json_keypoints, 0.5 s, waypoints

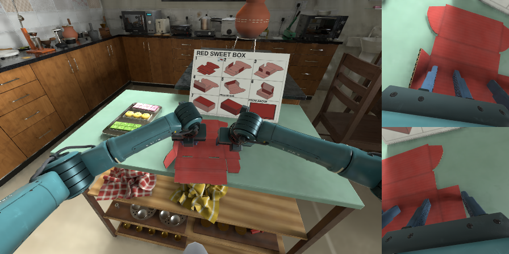R 578 -130 18, 58 3 -82, -3 -100 -6, 71. L 583 19 18, 48 0 -88, 1 -100 0, 36. Base. Camera 114 1 444, 80 2 -60, 2 -100 0
{"right": {"points": [508.5, -134.2, 116.1, 578.9, -84.6, 20.9, 576.2, -175.6, 15.2]}, "left": {"points": [525.0, 18.0, 123.0, 583.1, -9.5, 17.9, 582.7, 46.5, 17.9]}, "base": [0.0, 0.0, 0.000]}

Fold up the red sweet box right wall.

{"right": {"points": [508.9, -128.3, 128.8, 578.6, -77.2, 34.2, 576.9, -166.9, 27.2]}, "left": {"points": [526.1, 17.8, 115.9, 583.1, -10.0, 10.3, 582.8, 46.0, 10.2]}, "base": [0.1, 0.1, 0.000]}
